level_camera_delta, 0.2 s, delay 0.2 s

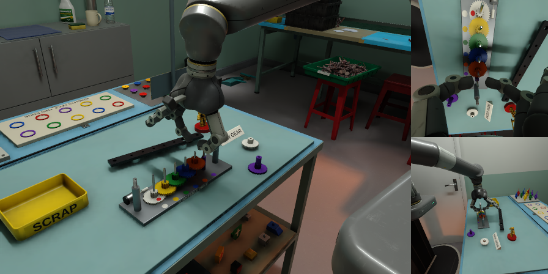R -15 383 656, -6 100 6, -74 -9 66, 21, tips 0 -23 158, 30 125 157, 0 21 160, -30 124 157. Base. Camera 493, 1 49 87, 100 -3 0

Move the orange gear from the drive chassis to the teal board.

R499509500500501501500t500500500i500499500m500500500r500500500 B500500500
